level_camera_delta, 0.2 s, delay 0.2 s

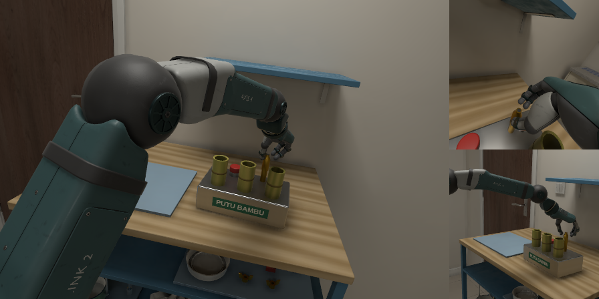R 169 290 714, -16 91 38, 88 -4 47, 30, tips 16 24 124, 24 69 125, 7 69 125. Camera 458, 4 37 93, 99 -12 0

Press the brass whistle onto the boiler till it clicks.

R496521502499500501499t500500500i500500500m500500500
